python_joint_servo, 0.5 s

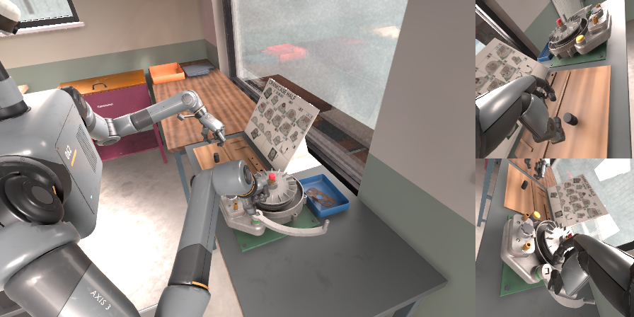R joints 26 47 -44 126 36 -68 12, 507 -75 143, 12 -11 -99, 63 78 -1, 1, tips 17 34 108, 25 59 109, 6 44 75, -13 41 66. L joints 1 47 6 105 70 -76 -37, 511 384 102, -1 1 -100, -71 70 1, 20, tips 17 -21 107, 26 -71 109, 6 -44 75, -13 -40 67. Torso joints 761. Base. Camera 312 -575 702, 24 78 -58, 93 -35 -8
right.servo_j([0.447, 0.823, -0.767, 2.201, 0.637, -1.190, 0.205])
right.gripper.move(0.001)
right.move_thumb(0.017, 0.034, 0.108)
right.move_index(0.025, 0.059, 0.109)
right.move_middle(0.006, 0.044, 0.075)
right.move_ring(-0.013, 0.041, 0.066)
left.servo_j([0.012, 0.817, 0.098, 1.839, 1.224, -1.323, -0.640])
left.gripper.move(0.020)
left.move_thumb(0.017, -0.021, 0.107)
left.move_index(0.026, -0.071, 0.109)
left.move_middle(0.006, -0.044, 0.075)
left.move_ring(-0.013, -0.040, 0.067)
torso.move(0.761)
base.move(0.000, 0.000, 0.000)

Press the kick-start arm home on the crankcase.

right.servo_j([0.452, 0.808, -0.726, 2.124, 0.795, -1.147, 0.159])
right.move_thumb(0.017, 0.033, 0.108)
right.move_index(0.025, 0.058, 0.109)
right.move_ring(-0.013, 0.041, 0.067)
left.move_middle(0.006, -0.044, 0.074)
